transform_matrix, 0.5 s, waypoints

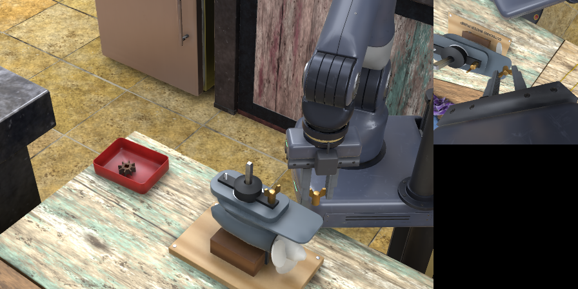R 177 289 1036, -1 0 -100, -100 -3 1, 28. Camera 351 1047 1790, -1 -76 -65, -100 1 0
matrix: 0.030 -0.999 -0.011 0.177 -1.000 -0.030 -0.002 0.289 0.002 0.011 -1.000 1.036; gripper: 0.028

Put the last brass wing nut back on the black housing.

matrix: 0.401 -0.916 -0.013 0.244 -0.916 -0.401 -0.005 0.252 -0.001 0.014 -1.000 1.098; gripper: 0.001
